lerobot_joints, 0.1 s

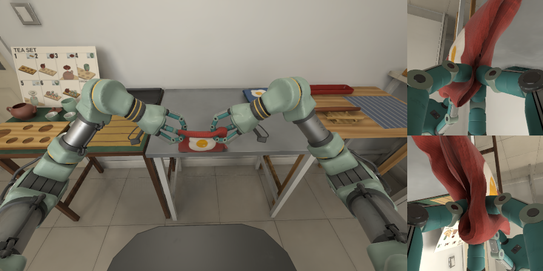R joints 59 30 -36 109 -132 104 83, 521 -54 128, 21 68 -70, -65 63 42, 7, tips 0 -12 143, 13 6 145, -7 5 142. L joints 59 31 -36 110 -131 103 83, 522 58 128, 22 -68 -70, 65 63 -42, 2, tips 0 8 143, 9 -5 143, -9 -1 142. Torso joints 243. Base. Camera 110 -2 486, 74 -2 -67, -3 -100 0
{"right_j1.pos": 58.6, "right_j2.pos": 30.3, "right_j3.pos": -35.9, "right_j4.pos": 109.5, "right_j5.pos": -131.8, "right_j6.pos": 103.9, "right_j7.pos": 83.0, "right_grip.pos": 5, "right_thumb_x.pos": 0.0, "right_thumb_y.pos": -11.5, "right_thumb_z.pos": 142.8, "right_index_x.pos": 13.3, "right_index_y.pos": 5.9, "right_index_z.pos": 144.5, "right_middle_x.pos": -6.7, "right_middle_y.pos": 5.4, "right_middle_z.pos": 142.1, "left_j1.pos": 58.7, "left_j2.pos": 31.0, "left_j3.pos": -36.0, "left_j4.pos": 109.5, "left_j5.pos": -131.2, "left_j6.pos": 103.4, "left_j7.pos": 82.8, "left_grip.pos": 2, "left_thumb_x.pos": 0.0, "left_thumb_y.pos": 8.4, "left_thumb_z.pos": 142.5, "left_index_x.pos": 9.1, "left_index_y.pos": -5.3, "left_index_z.pos": 143.0, "left_middle_x.pos": -8.6, "left_middle_y.pos": -1.4, "left_middle_z.pos": 142.3, "t1.pos": 242.7, "forward.pos": 0.0, "left.pos": 0.0, "turn_left.pos": 0.0}

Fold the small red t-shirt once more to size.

{"right_j1.pos": 60.8, "right_j2.pos": 29.6, "right_j3.pos": -36.4, "right_j4.pos": 105.9, "right_j5.pos": -128.9, "right_j6.pos": 107.4, "right_j7.pos": 83.8, "right_grip.pos": 10, "right_thumb_x.pos": 0.0, "right_thumb_y.pos": 7.9, "right_thumb_z.pos": 131.0, "right_index_x.pos": -16.8, "right_index_y.pos": -10.1, "right_index_z.pos": 121.7, "right_middle_x.pos": 16.0, "right_middle_y.pos": -9.0, "right_middle_z.pos": 122.9, "left_j1.pos": 61.2, "left_j2.pos": 30.3, "left_j3.pos": -36.8, "left_j4.pos": 106.0, "left_j5.pos": -128.5, "left_j6.pos": 107.1, "left_j7.pos": 83.5, "left_grip.pos": 12, "left_thumb_x.pos": 0.0, "left_thumb_y.pos": -9.9, "left_thumb_z.pos": 130.4, "left_index_x.pos": -17.8, "left_index_y.pos": 9.9, "left_index_z.pos": 121.0, "left_middle_x.pos": 17.4, "left_middle_y.pos": 10.2, "left_middle_z.pos": 122.0, "t1.pos": 242.7, "forward.pos": 0.0, "left.pos": 0.0, "turn_left.pos": 0.0}
